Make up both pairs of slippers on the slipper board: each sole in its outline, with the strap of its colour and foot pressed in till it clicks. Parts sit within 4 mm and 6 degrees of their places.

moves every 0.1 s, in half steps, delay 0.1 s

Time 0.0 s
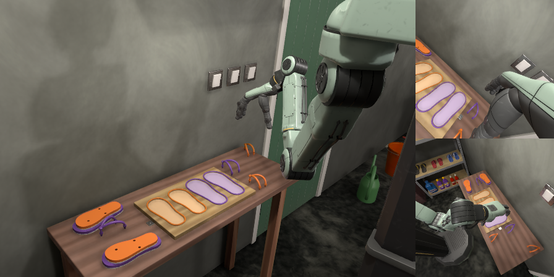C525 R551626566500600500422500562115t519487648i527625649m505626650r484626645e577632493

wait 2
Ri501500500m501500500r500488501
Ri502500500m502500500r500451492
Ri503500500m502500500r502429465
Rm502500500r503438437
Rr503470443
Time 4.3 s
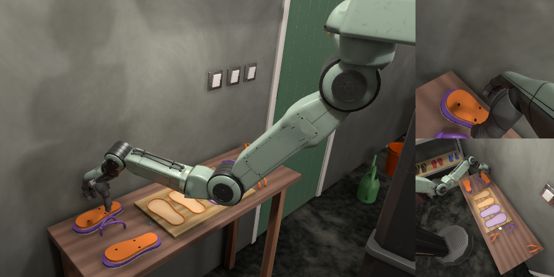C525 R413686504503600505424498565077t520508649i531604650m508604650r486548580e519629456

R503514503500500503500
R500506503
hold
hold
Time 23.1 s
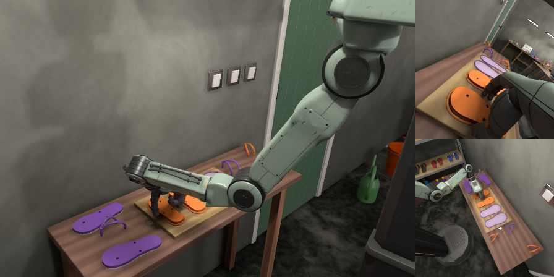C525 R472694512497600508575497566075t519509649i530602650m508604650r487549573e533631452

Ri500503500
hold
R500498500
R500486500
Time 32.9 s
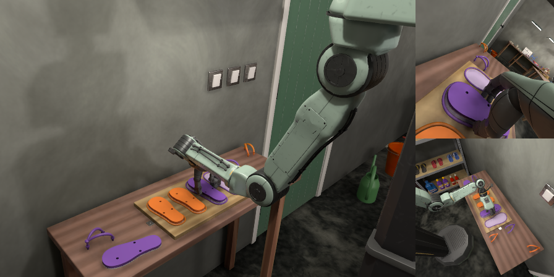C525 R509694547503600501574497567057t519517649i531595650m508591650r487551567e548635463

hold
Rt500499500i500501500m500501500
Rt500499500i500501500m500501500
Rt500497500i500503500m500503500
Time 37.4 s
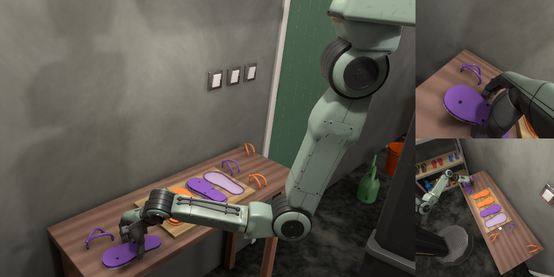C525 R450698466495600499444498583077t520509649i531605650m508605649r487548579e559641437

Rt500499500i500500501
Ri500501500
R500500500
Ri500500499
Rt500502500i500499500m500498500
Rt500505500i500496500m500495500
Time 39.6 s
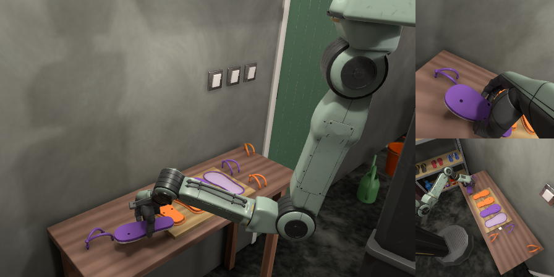C525 R460685479494600500460497592057t520518648i531596650m508593649r487550571e563642437

R561500577501536498500
R561500577501536498500
R561498580501536498500r500501499
R563498578501536498500
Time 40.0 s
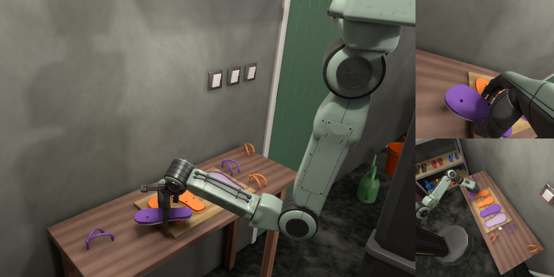C525 R473685496494600501487498599057t520518648i530596650m508593649r487550568e566642439

R563498578501536498500
R560498578501536498500
R560500578503536500500
R561500577503536500500
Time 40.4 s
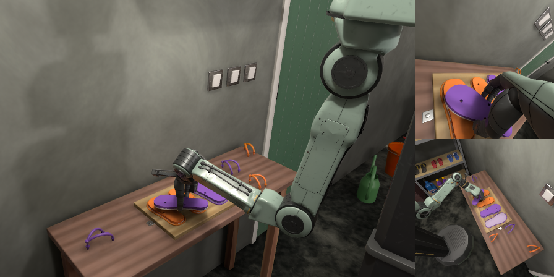C525 R487684513495600503514498599057t520518648i530596650m508593649r487551568e565642441

R563498578501536498500
R561498580501536498500
R561500580501536498500
R561500580501536498500
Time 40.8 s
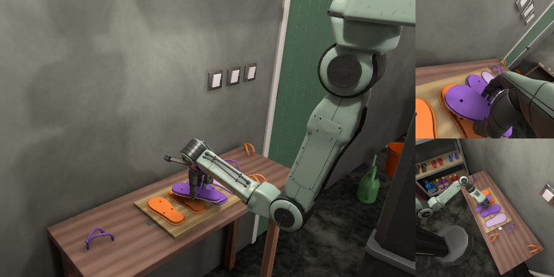C525 R501684530496600504540498592057t520518648i530596650m508593649r487551568e563641445

R561498580501536498500
R561498580501534498500
R561498580501532498500
R563502581501528498500
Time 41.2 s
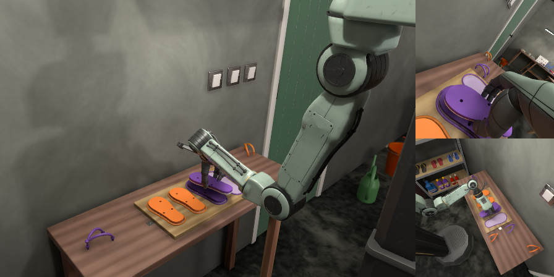C525 R515684548497600505563498578057t520518648i530596650m508593649r487551568e558639454

R560506578501520498500
R548516564501512498500
R535522545501506498500
R519520524
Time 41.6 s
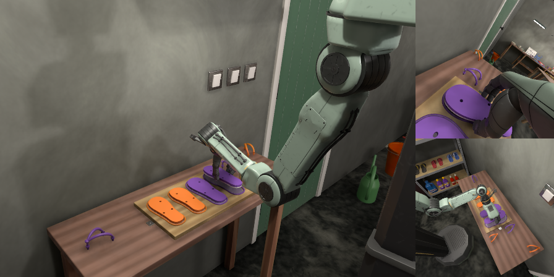C525 R527687563498600505573498569057t520518648i530596650m508593649r487551568e556636464

R506514508
R500508500
hold
hold
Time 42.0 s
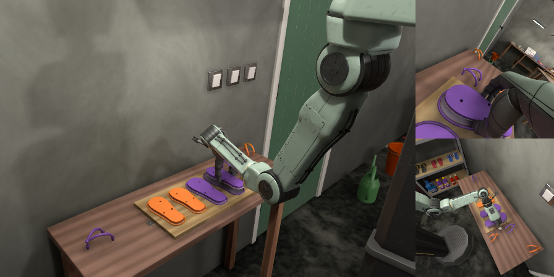C525 R528689565499600505573498568057t520518648i530596650m508593649r487551568e557636466

hold
hold
R498508499502502501500
R497516497502502504500
R498518499
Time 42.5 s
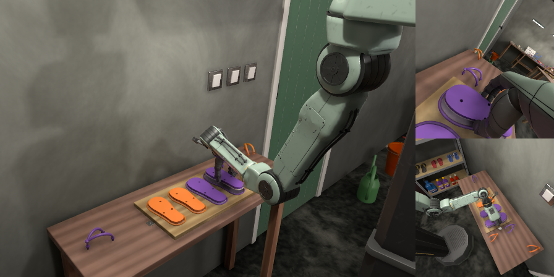C525 R528691565498600506573498568057t520518648i530596650m508593649r487551568e557636466

R500514500500500503500
R500508500
R500506500
hold
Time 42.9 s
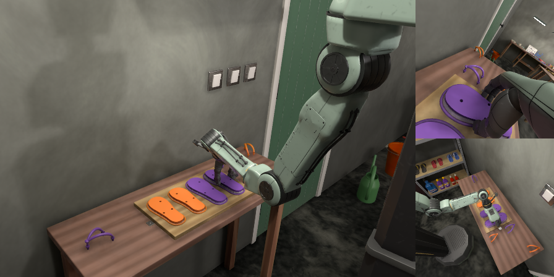C525 R528693565496600506573499568057t520518648i530596650m508593649r487551568e557636465

hold
Rt500506500i500497500m500498500
Rt500502500i500499500m500499500
Rt500499500i500501500m500501500
hold
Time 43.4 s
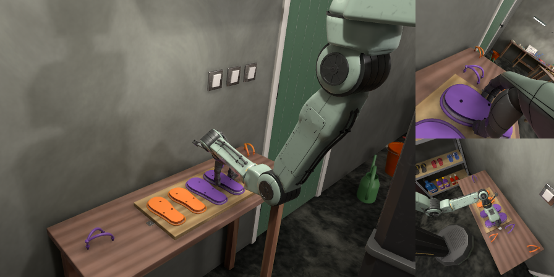C525 R528694565496600506574499568057t520518649i530596650m508593649r487551568e557636465

Ri500501500m500502500
Rt500499500i500501500
Rt500498500i500503500m500504500
Rt500493500i500507500m500510501r500499503
Rt500491500i500508500m500515501r500498507
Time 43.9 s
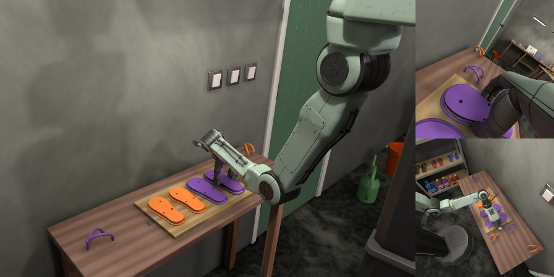C525 R528694565496600506573499568062t520515649i530598650m508593649r487551568e557636465

Rt500493500i500505500m500516501r500497508
Rt500497500m500505500r500498508
Rm500499500r500499505
R500498500m500496500r500500503
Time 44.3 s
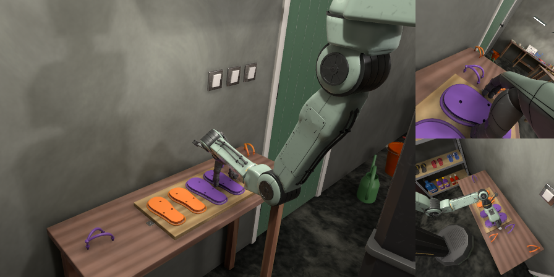C525 R528694565496600506574499568081t520507649i530605650m508609649r487548576e557636465

R500490500t500501500r500500502
R500480500
R500478500
R500480500
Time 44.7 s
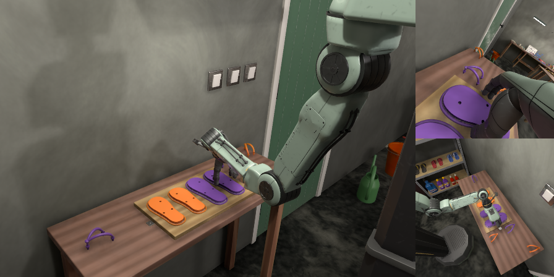C525 R528691565496600506573499568078t520507649i530605650m508605649r487548579e557636465

R500486500
hold
hold
hold
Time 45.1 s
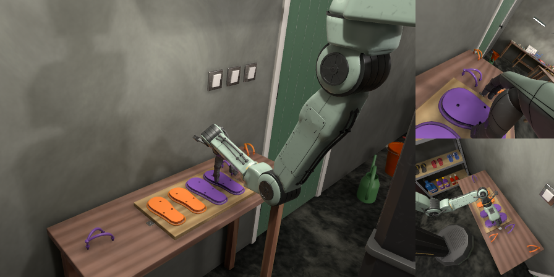C525 R528689565496600506573499568078t520507649i530605650m508605649r487548580e557636465

R510492501t500504500i500497500m500497500
R524484502502498501500t500505500i500495500m500495500
R552478507503494503500t500505500
R578474510503490503500t500505500i500495500m500495500
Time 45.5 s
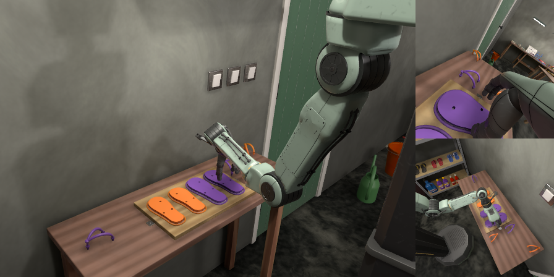C525 R531686566495600507573499569071t520511649i530601650m508601649r487548580e558637465

R595474511505488504500t500504500i500495500m500495500
R600478511505488504500t500504500m500495500
R598486511503490503500t500503500i500499500m500499500
R586494512503492503500t499500500i500499500m500499500
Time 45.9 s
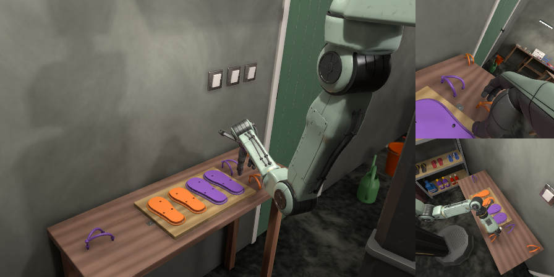C525 R552681568492599509566499575061t520516649i530596650m508596650r487548580e568640458

R558508509504494501500t499500500
R531518503t500504500i500497500m500497500r500500499
R513518500t500501500i500499500m500499500r500501500
R502510501
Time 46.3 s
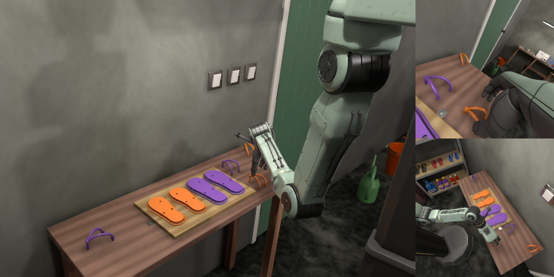C525 R563683570490599510563498577058t519518649i530594650m508595650r487548579e572641455

R499504502r500500501
hold
hold
R500514500
R498526499
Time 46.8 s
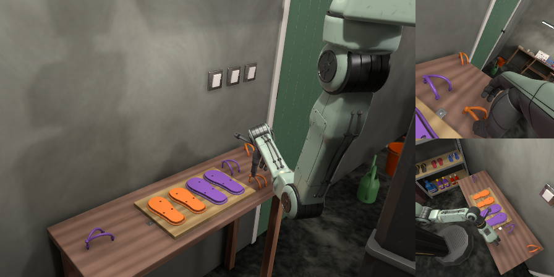C525 R563684570490599510563498577058t519517649i530595650m508595650r487548580e572641455

R498530499
R500526500
R501520498
R500510500
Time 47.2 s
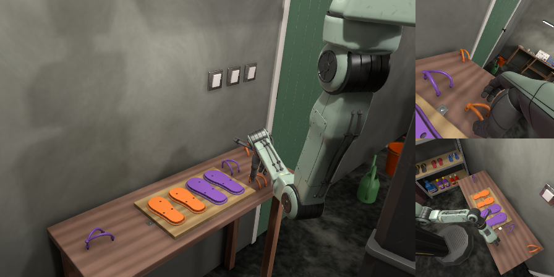C525 R563690570491599510563498577059t519517649i530595650m508595650r487548580e572641454

R500504500
hold
R500500500
hold
Rt500502500i500498500m500499500
Rt500505500i500495500m500495500
hold
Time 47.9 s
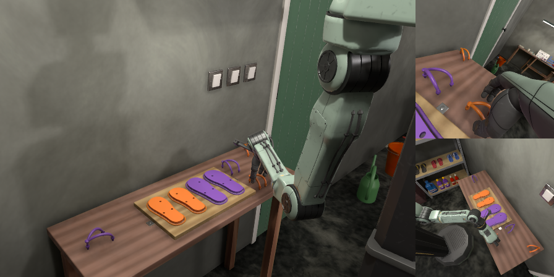C525 R563691570491599510563498577057t519518649i530594650m508594650r487548580e572641454

Rt500505500i500495500m500495500
Rt500504500i500495500m500496500
Rt500504500i500495500m500496500
Rt500504500i500495500m500496500
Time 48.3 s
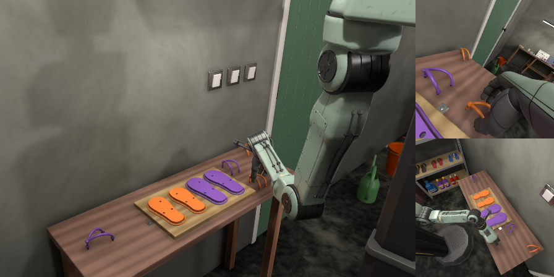C525 R563691570491599510563498577045t519523649i530587650m508588649r487548580e572641454

Rt500504500i500495500m500496500
Rt500504500i500495500m500496500
Rt500499500i500495500m500501500
Rt500499500i500495500m500501500
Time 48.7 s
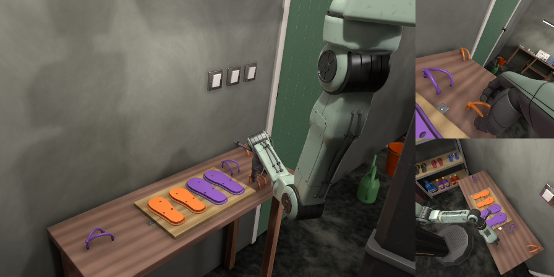C525 R563691570491599510563498577038t520526649i530581650m508585650r487548580e572641454

Ri500495500
Ri500495500
Rt500507499i500498499m500498499r500500499
Rt501511498i500498499m500496499r500500496
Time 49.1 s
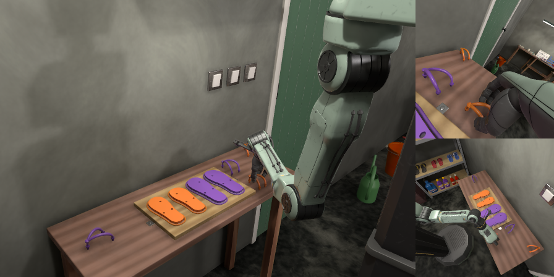C525 R563691570491599510563498577038t519524649i531577650m508586650r487548580e572641454

hold
R500498500t501510498i499495498m500496499r500500496
R500490500t501511498i499493498m500494499r500500497
R500480500t501512498r500500497
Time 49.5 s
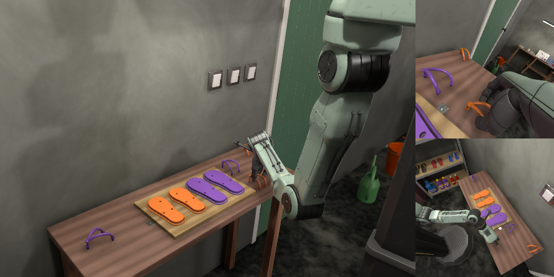C525 R563691570491599510563498577035t520528648i531578650m508585649r487548576e572641454

R500470500t501513498r500500497
R500464500m500494498r500501497
R500470500r500501497
R500478500r500501497
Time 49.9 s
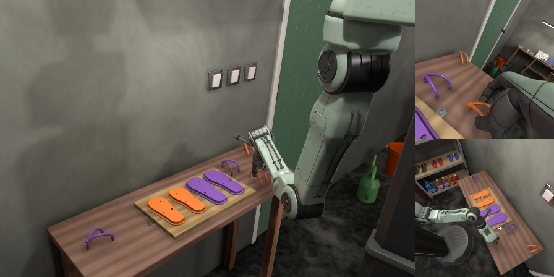C525 R563684570491599511563498577034t520528649i531578650m508584650r487549572e572641454

Rr500501497
R499496502
hold
Rr500502499
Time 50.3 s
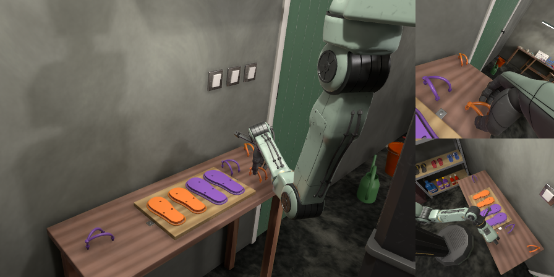C525 R563682570491599510563498577034t520528649i531577650m508584650r487550569e572641455

hold
R491494495
R479486491
R455484479
R432486467498498499500
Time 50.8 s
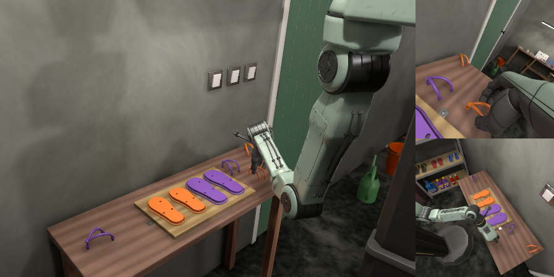C525 R561681569491599510563498577034t520528649i531577650m508584650r487552568e572641455

R415488458t502514497i499493498
R411490457498498499500t502516497i499492498m499493498
R409492456t502518496i499491498m499492498
R408494454497498500500
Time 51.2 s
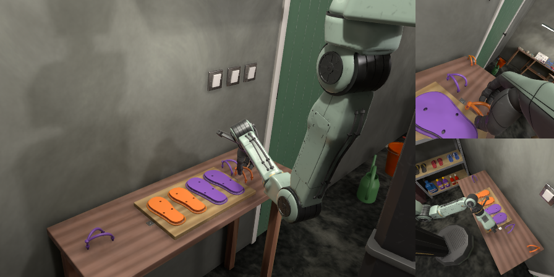C525 R544678561492599510563497578034t520528649i531577650m508584649r487552568e569641452

R408494454497498500500
R407492456498498499500m500492497
R406492456497496500500
R406492456497496500500
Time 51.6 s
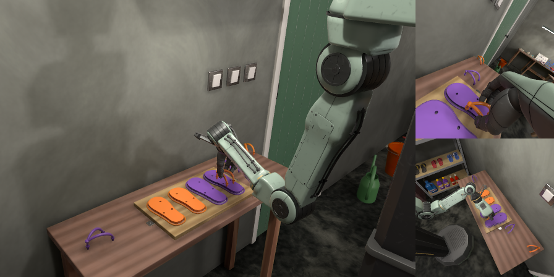C525 R524676551493599510562497579034t520528649i531577650m508584650r487552568e564640452

R406494456
R407494456498498499500
R408498454
R412502458497498500500
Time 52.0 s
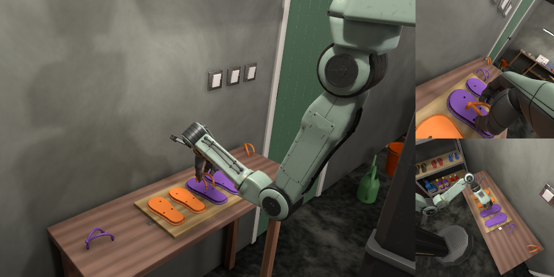C525 R503675541494599509560497580033t520528649i531577650m508584649r487552568e555639454

R432516469
R455528479
R479524491
R494514498
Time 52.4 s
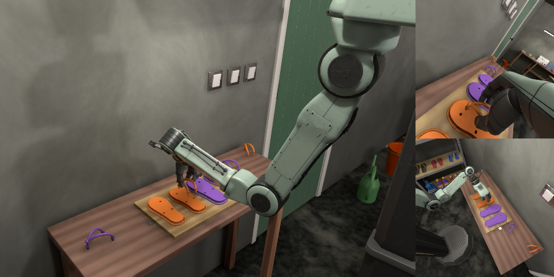C525 R488678533494599508560497580033t520528649i531577650m508584649r487552568e547636455

R500506500
hold
hold
hold
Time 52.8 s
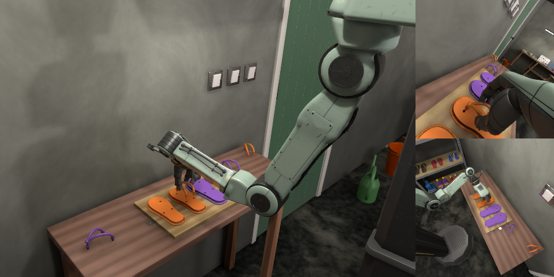C525 R487680533493599508560498580033t520528649i531577650m508584649r487552568e547636454

hold
R500508500
R500514500502498501500
R501514498
R501512498504498501500
